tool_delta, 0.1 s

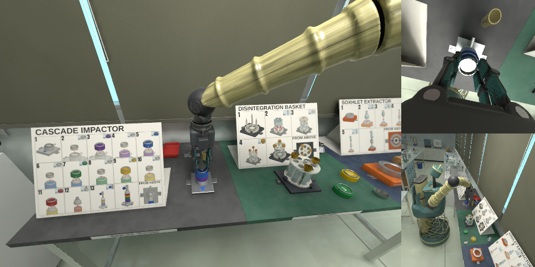R 4 353 390, 0 100 0, 100 0 9, 37. Base. Camera 472, 0 51 86, 100 0 0

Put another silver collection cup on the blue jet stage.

R500500502500500500494 B500500500
